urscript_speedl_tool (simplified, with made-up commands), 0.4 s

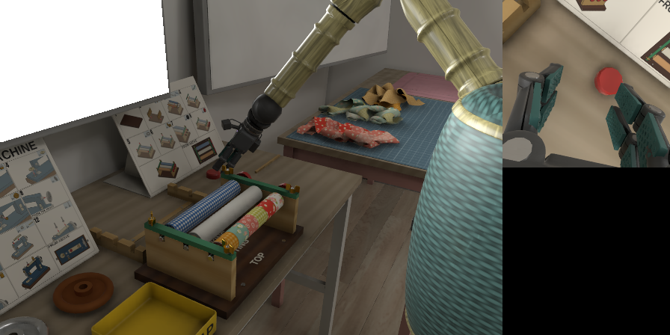R -57 578 1309, -52 84 19, 19 -10 98, 64. Base. Camera 1394, 2 41 91, 100 -4 0

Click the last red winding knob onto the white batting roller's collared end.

speedl(in_tool([0.024, 0.033, 0.030, -0.24, -0.21, 0.15]), a=5)
rq_move(110)
set_base([0.000, 0.000, -0.002])
